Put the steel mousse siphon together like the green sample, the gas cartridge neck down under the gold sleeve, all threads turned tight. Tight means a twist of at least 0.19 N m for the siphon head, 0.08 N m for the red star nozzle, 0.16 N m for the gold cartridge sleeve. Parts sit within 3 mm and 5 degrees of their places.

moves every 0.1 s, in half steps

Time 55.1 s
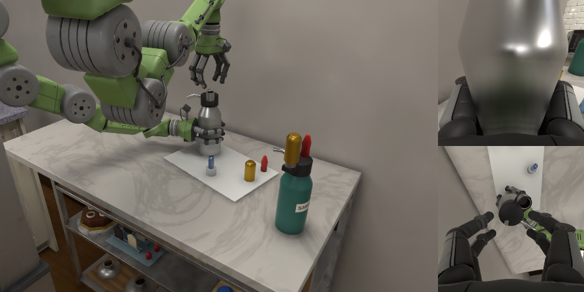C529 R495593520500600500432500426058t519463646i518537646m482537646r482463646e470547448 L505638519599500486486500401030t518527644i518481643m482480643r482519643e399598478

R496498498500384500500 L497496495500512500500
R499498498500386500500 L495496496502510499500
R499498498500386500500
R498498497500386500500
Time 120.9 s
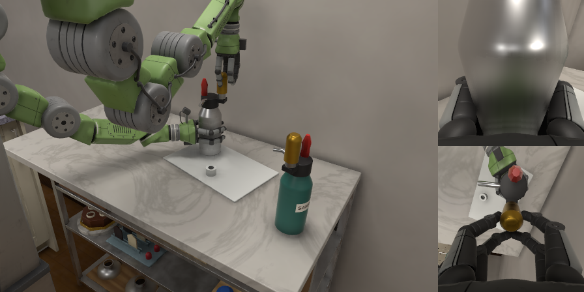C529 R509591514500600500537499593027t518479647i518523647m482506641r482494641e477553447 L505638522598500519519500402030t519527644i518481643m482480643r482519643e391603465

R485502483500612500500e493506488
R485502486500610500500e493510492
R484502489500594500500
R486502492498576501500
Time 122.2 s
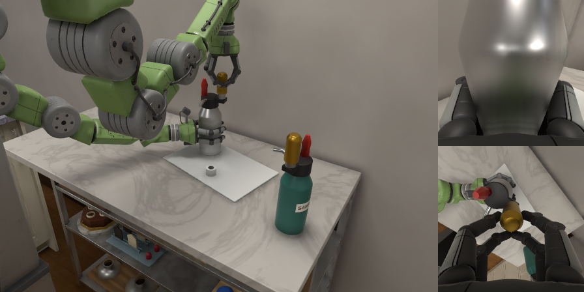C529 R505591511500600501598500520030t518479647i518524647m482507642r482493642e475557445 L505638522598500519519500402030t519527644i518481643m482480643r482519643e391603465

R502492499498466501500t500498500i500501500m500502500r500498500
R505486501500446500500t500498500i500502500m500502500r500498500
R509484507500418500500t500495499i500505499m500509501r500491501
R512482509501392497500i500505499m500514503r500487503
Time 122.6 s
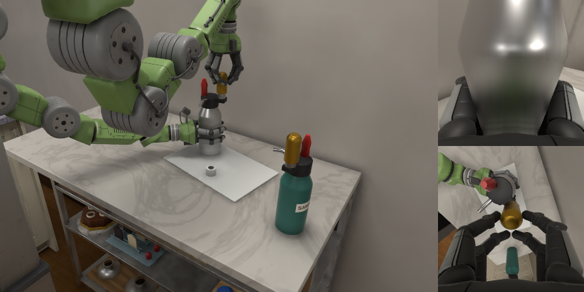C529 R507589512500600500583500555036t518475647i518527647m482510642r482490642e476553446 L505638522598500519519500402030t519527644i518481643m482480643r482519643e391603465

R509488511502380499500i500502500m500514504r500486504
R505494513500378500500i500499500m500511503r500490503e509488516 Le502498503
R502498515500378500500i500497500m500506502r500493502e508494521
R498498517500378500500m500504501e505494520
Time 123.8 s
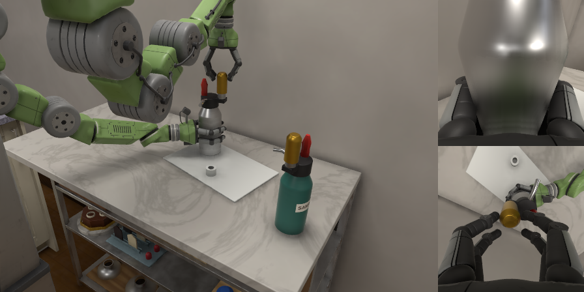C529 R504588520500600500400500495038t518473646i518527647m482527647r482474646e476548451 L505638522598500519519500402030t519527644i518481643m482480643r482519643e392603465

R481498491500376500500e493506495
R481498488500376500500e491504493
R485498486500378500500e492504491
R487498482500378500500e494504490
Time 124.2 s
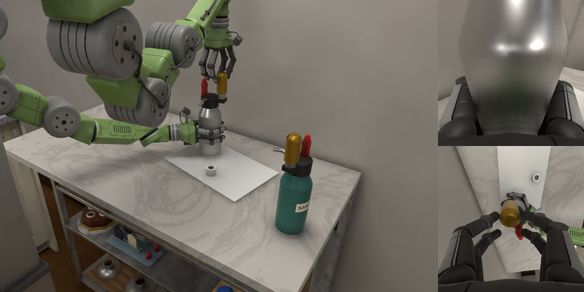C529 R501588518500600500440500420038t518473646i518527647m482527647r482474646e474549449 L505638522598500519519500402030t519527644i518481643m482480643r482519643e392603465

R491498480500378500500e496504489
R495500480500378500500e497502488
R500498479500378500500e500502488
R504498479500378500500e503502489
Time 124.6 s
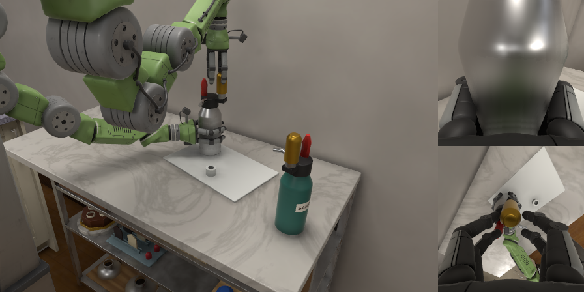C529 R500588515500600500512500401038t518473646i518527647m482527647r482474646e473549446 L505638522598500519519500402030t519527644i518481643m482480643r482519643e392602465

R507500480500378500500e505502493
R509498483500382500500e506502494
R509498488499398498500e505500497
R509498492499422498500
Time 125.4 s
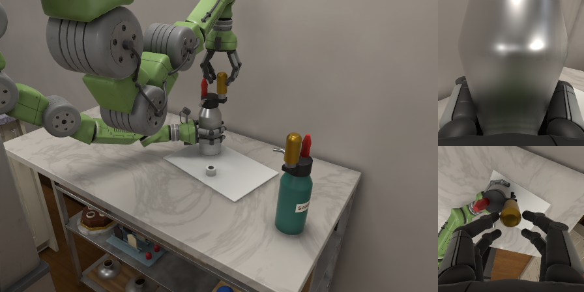C529 R503588511500600500597500476038t518473646i518527647m482527647r482474646e474548443 L505638522598500519519500402030t519527644i518481643m482480643r482519643e392602465

hold
hold
Rt500505500i500494500m500495500r500505500
Rt500510500i500489500m500489500r500510500
Rt500511500i500488500m500488500r500511500
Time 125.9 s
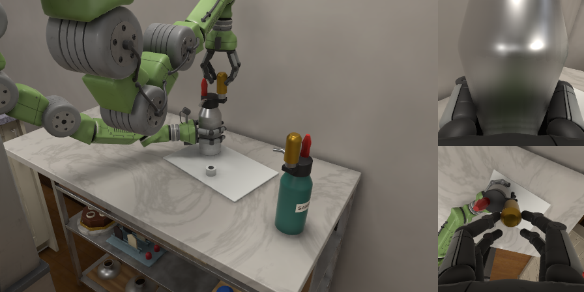C529 R503588511500600500597500476031t518477647i518524647m482523647r482478646e474548443 L505638522598500519519500402030t519527644i518481643m482480643r482519643e392602465

R496500498500502500500t500501499i500496498m500497499r500502499
R496500498500504500500t500506496i500487494m500493496r500507496
R496500498500508500500t500512494i500479490m500487492r500513493
R495498499500520500500i500479492m500487494r500514494
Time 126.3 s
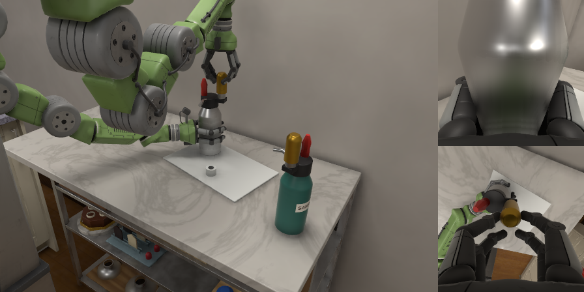C529 R503588511500600500596500473028t518478646i518522646m482512643r482488643e474548443 L505638522598500519519500402030t519527644i518481643m482480643r482519643e392602465

R493498500502534499500t501516495i500478492m500489496r500511496
R489498502502554499500i500479493m500495499r500505499
R488498503500572500500
R485498506500592500500t500515495i500478492
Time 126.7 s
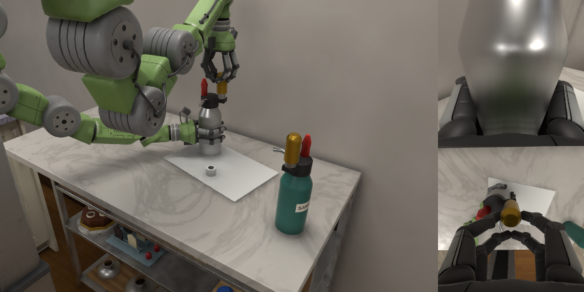C529 R502588512500600500581500441028t519479646i518522646m482506641r482493641e473551444 L505638522598500519519500402030t519527644i518481643m482480643r482519643e392602465

R487498510500608500500
R489498513500616500500e502506520
R493498516500618500500e501492518 Le500506500
R496498516500618500500e503492517
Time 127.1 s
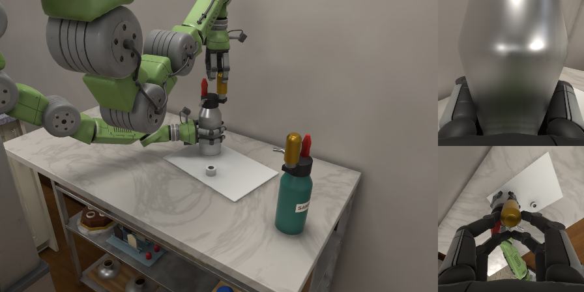C529 R500588515500600500514500401028t518478646i518522646m482506641r482493641e473552447 L505638522598500519519500402030t519527644i518481643m482480643r482519643e392603465

R499498514500620500500e506496518
R503498512500620500500e507496517
R507498512502620499500e507498517
R511498510502620499500e509500516 Le502500503
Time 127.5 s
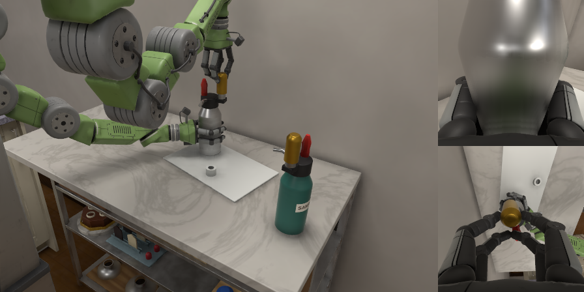C529 R501588519500600500435500424028t518478646i518522646m482506641r482493641e474551450 L505638522598500519519500402030t519527644i518481643m482480643r482519643e391603465

R513498506500620500500e511498515
R514498504500620500500e513498513 Le502498503
R514498501500618500500e511496507
R516498495500618500500e511496503
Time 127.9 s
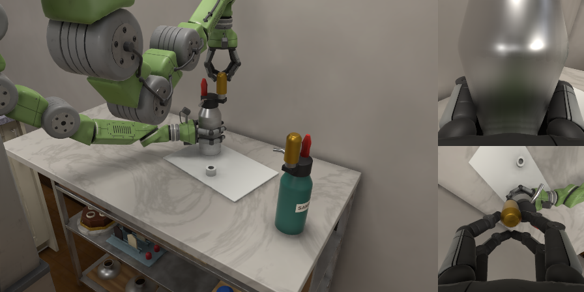C529 R504588520500600500400500499028t518478646i518522646m482506641r482493641e476551452 L505638522598500519519500402030t519527643i518481643m482480643r482519643e391603465

R516498491501620502500e512498500
R513498487501620502500e510502497
R510498485500620500500e507502496
R507498484500618500500e506502494 L496498498
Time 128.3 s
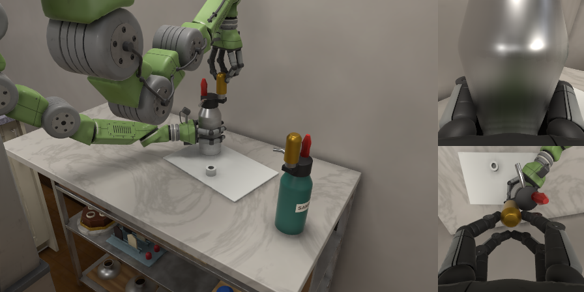C529 R508588519500600500433500575028t518478646i518522646m482506641r482493641e478550451 L505638522598500519519500402030t519527643i518481643m482480643r482519643e391603465

R505498481500620500500e504502491
R502498480500620500500e503504489
R500498479500620500500e500506488
R493498481500618500500e497506488
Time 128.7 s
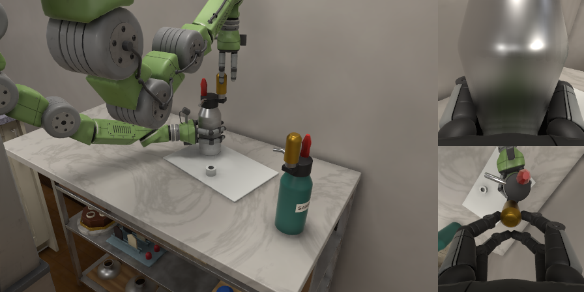C529 R509588515500600500512500599028t518478646i518522646m482506641r482493641e478551449 L505638522598500519519500402030t519527643i518481643m482480643r482519643e391603465

R489498481500618500500e495504487
R487498482500618500500e493506488
R485498486500616500500e494506490
R485498490500600500500
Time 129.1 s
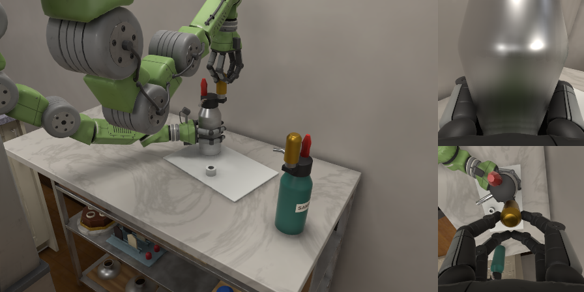C529 R507588512500600500582500557028t518478646i518522646m482506641r482493641e476552446 L505638522598500519519500402030t519527643i518481643m482480643r482519643e391603465

R486498492500578500500
R490498494500552500500
R494498497500532500500
R495498499500516500500
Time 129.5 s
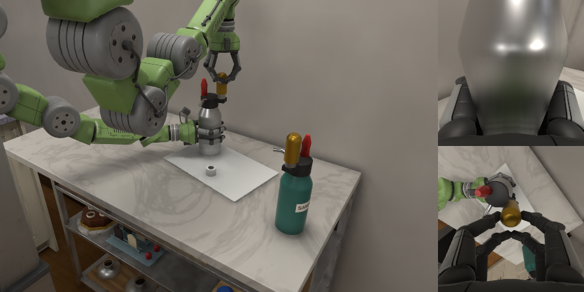C529 R505588511500600500598500519028t518478646i518522646m482506641r482493641e475554445 L505638522598500519519500402030t519527643i518481643m482480643r482519643e391603465

R496498498i501478492r500505498
Ri501478492
Ri501478492
Rt500511496i501483494m500496498r500503498
Rt500504499i500494499m500499500r500501500
R498498497500496500500t500499500i500501500m500501500r500499500
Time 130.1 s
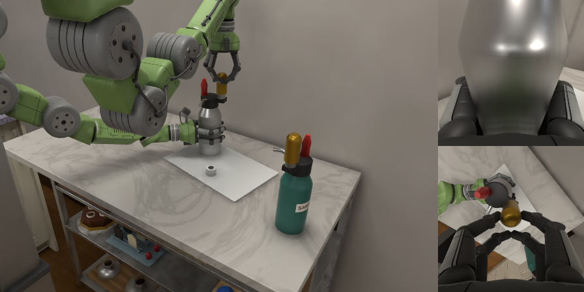C529 R505588511500600500599500517029t518478646i518523647m482506641r482493642e475554445 L505638522598500519519500402030t519527643i518481643m482480643r482519643e391603465

R499498498500490500500t500499500i500501500r500499500
R500498500500480500500t500498500i500501500m500502500r500498500
R503498501502464499500t500498500i500502500m500503500r500498500
R504498500502446499500t500495500i500504500m500508502r500492502
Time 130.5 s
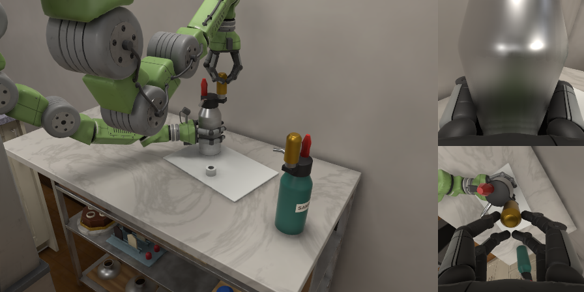C529 R506588512500600500594500535034t518475646i518525647m482509642r482491642e476553446 L505638522598500519519500402030t519527644i518481643m482480643r482519643e391603465

R506498503500418500500t500496500i500504500m500514503r500486503
R510496508500394500500t500499500i500502500m500514504r500486504
R510496513500382500500i500499500m500511503r500489503
R508498514500378500500m500507502e510488517
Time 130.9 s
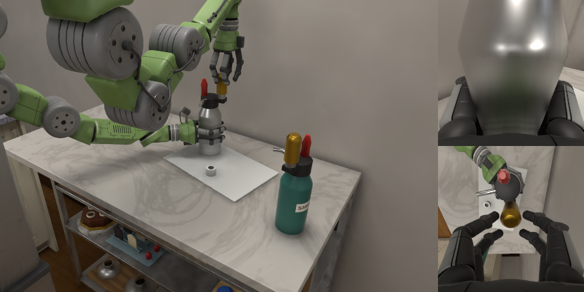C529 R508588514500600500544500590039t518473646i518528647m482524646r482476646e477549447 L505638522598500519519500402030t519527644i518481643m482480643r482519643e391603465

R502498515500378500500i500499500r500496501e507498519
R497498515502378499500e504500519
R493496516502378499500e503496517
R491498512499378498500e502498515
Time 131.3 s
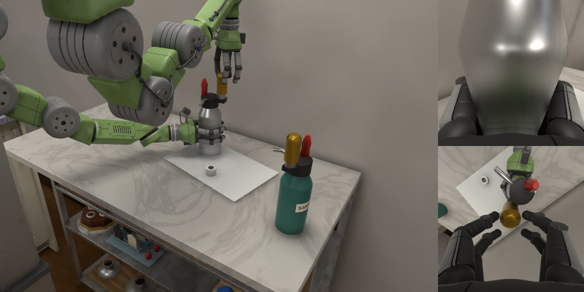C529 R508588518500600500459500591038t518473646i518527647m482526646r482473647e478548450 L505638522598501519519500402030t519527644i518481643m482480643r482519643e391603465

R487498513499378498500e499502514
R484498512500378500500e497500511
R481498507500378500500e495498507
R480498502500376500500e493498504
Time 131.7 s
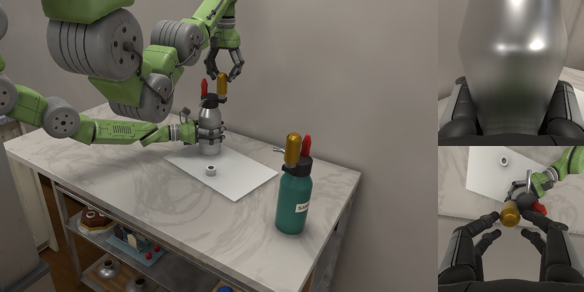C529 R506588520500600500407500538038t518473646i518527647m482526646r482473647e477548452 L505638522598500519519500402030t519527644i518481643m482480643r482519643e391603464

R478500499500376500500e494502501
R479498496500378500500e493504500
R481498491500378500500e493504495
R481498488500376500500e493504492
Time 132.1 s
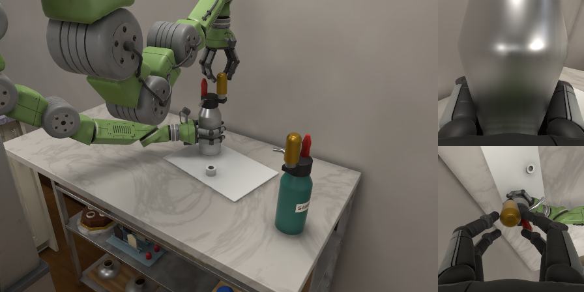C529 R502588520500600500418500443038t518473646i518527647m482526646r482473647e475548451 L505638522598500519519500402030t519527644i518481643m482480643r482519643e391603465

R484498484500376500500e494504490
R487498482500378500500e496504489
R492498479500378500500e497504488
R495498480500378500500e497504488
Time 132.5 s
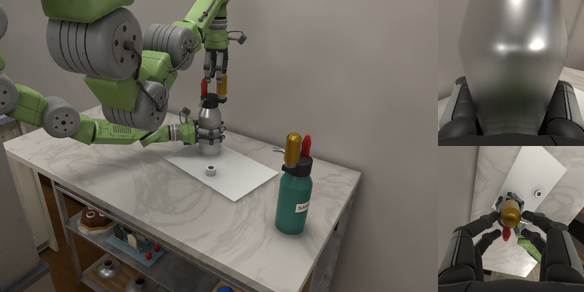C529 R500588516500600500491500400038t518473646i518527647m482526646r482473647e473549448 L505638522598500519519500402030t519527644i518481643m482480643r482519643e391603465

R500498479500376500500e500504488
R504498479500376500500e503502489
R508500482500378500500e504500491
R509498483500382500500e506500494
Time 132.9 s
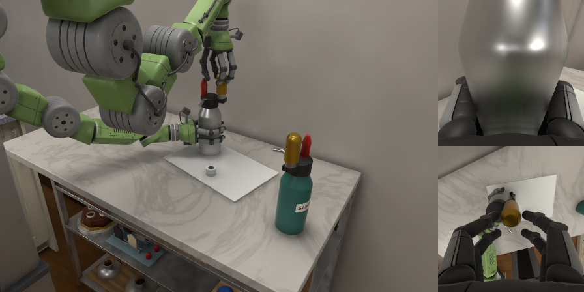C529 R501588513500600501563500422038t518473646i518527647m482526646r482473647e473550445 L505638522598500519519500402030t519527644i518481643m482480643r482519643e391603465

R509500488499398498500e505498497
R508498490500422500500e504496500
R506498494500446500500e506500503
R502498496500466500500
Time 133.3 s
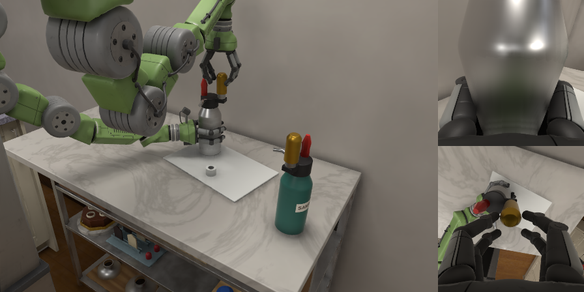C529 R503588512500600500596500473038t518473646i518527647m482526646r482473647e474549444 L505638522598500519519500402030t519527644i518481643m482480643r482519643e392602465

hold
R496496498500496500500
R496498498
hold
Rt500502500i500497500m500498500r500503500
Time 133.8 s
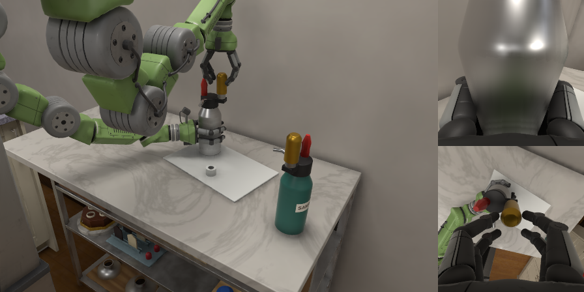C529 R503588512500600500597500477038t518473646i518527647m482526646r482473647e474549444 L505638522598500519519500402030t519527644i518481643m482480643r482519643e391603465

Rt500508500i500491500m500492500r500508500
Rt500512500i500488500m500489500r500512500
R496500498t500501500i500498500m500499500r500501500
R496500498500502500500t500504497i500490496m500495497r500506497
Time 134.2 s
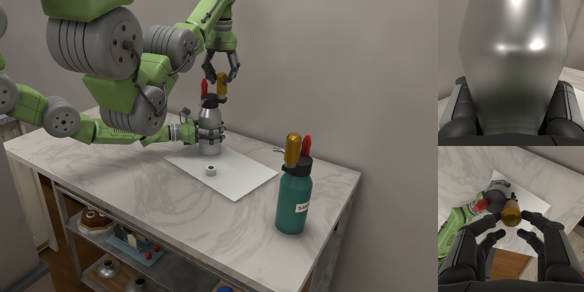C529 R503588512500600500597500477030t518477647i518524648m482519646r482481647e474549444 L505638522598500519519500402030t519527643i518481643m482480643r482519643e391603465

R496500498500504500500t500509495i500481492m500489494r500512494
R497500499500508500500t500513495i500478491m500484493r500517493
R495498499500520500500i500480492r500512495
R493498500500534500500t500516495i500478492m500492498r500508497
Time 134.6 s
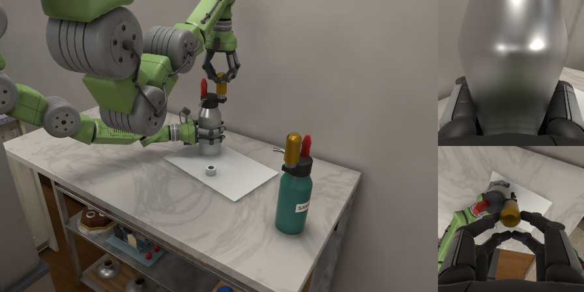C529 R503588512500600500595500470028t518477646i518522646m482507640r482494641e474550444 L505638522598500519519500402030t519527643i518481643m482480643r482519643e391603465

R489498502500554500500
R488498503500572500500
R485498506500592500500
R487498510499608498500e497508515
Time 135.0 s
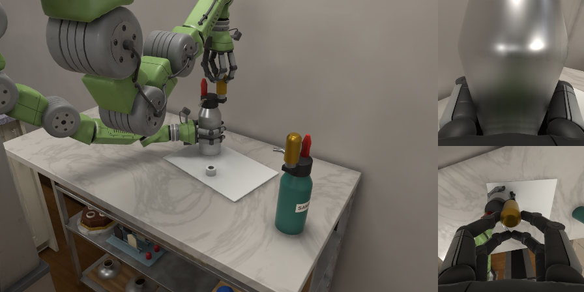C529 R501588513500600500562500422028t518478646i518522646m482506641r482494641e473552445 L505638522598500519519500402030t519527643i518481643m482480643r482519643e391603465

R489498513499616498500e499500514
R493498516502618499500e500498516
R496498516502620499500e503498517
R499498514500620500500e505494516
